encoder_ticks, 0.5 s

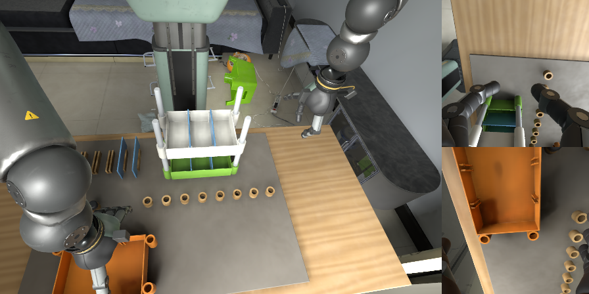R joints 96 11 -126 56 -63 25 -41, 668 -164 912, -1 0 -100, -100 0 1, 126, tips 0 -89 136, 23 88 138, 0 88 138, -23 87 138. L joints 123 66 -131 128 -74 4 -33, 400 337 986, 0 0 -100, 100 -1 0, 38, tips 0 29 145, 23 -103 129, 0 -27 147, -23 -102 129. Torso joints 787. Base. Camera 778 10 1458, -55 14 -82, 12 99 9
3145,2174,609,2684,1330,2327,1580,126,0,-89,136,23,88,138,0,88,138,-23,87,138,3447,2799,559,3507,1206,2089,1678,38,0,29,145,23,-103,129,0,-27,147,-23,-102,129,787,0,0,2048

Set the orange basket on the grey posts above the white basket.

3035,2151,604,2468,1336,2353,1431,126,0,-89,136,23,87,138,0,88,138,-23,88,138,3446,2799,558,3507,1207,2088,1678,38,0,29,145,23,-102,129,0,-27,147,-23,-102,129,788,0,0,2048
